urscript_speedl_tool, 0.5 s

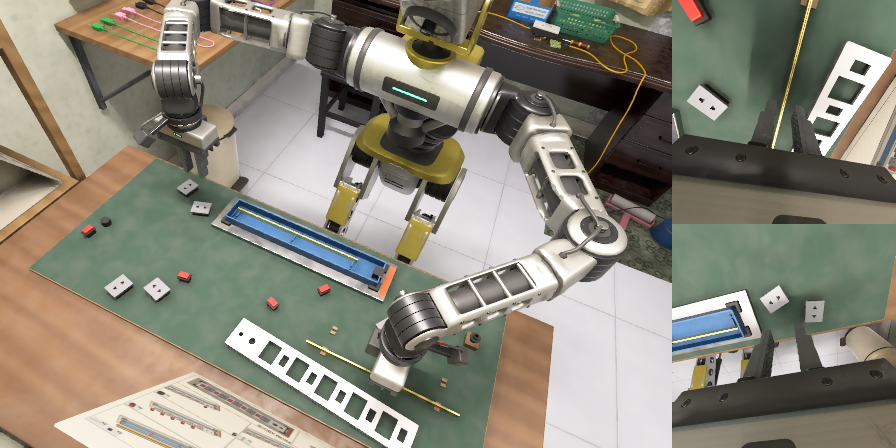R -231 606 607, 0 100 0, -91 0 41, 27. L 157 680 223, 0 100 0, -41 0 -91, 20. Base. Camera 728, 8 78 62, 99 -11 0

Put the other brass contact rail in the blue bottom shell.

speedl(in_tool([0.000, 0.000, 0.000, 0.00, 0.00, 0.00]), a=5) # right
rq_move(193) # right
speedl(in_tool([-0.002, -0.001, 0.033, 0.00, 0.00, 0.00]), a=5) # left
rq_move(208) # left
set_base([0.000, 0.000, 0.000])
